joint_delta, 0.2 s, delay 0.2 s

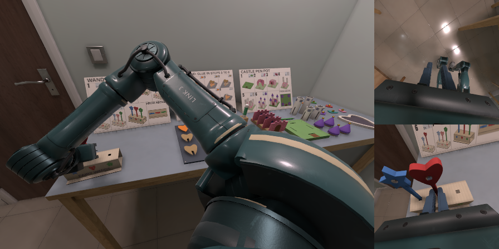R joints 117 15 -127 103 -117 83 -55, 557 -148 93, 65 -46 -60, -58 -82 0, 8. L joints 120 62 -87 112 114 -111 54, 369 281 233, 1 0 -100, 0 -100 0, 23. Torso joints 248. Base. Head -55 32. Camera 80 -73 418, 49 -70 -53, -82 -57 0

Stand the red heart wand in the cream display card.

R498501500501500497502518 B500500500
